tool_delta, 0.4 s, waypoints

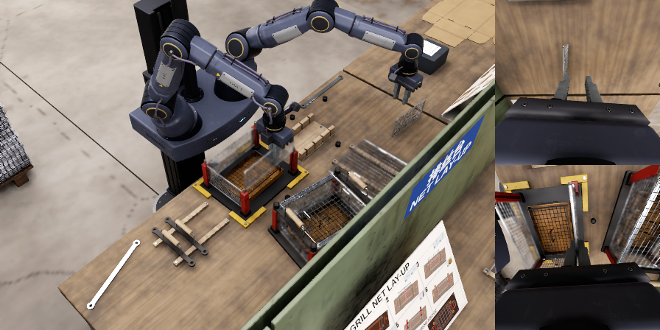R 39 1237 1149, 0 100 1, 72 1 -70, 4. L 504 1289 1451, 0 100 0, -64 0 77, 30. Base. Camera 1430, -3 75 66, 100 4 0

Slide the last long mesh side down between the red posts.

R501500524500500500496 L500500500 B500500500
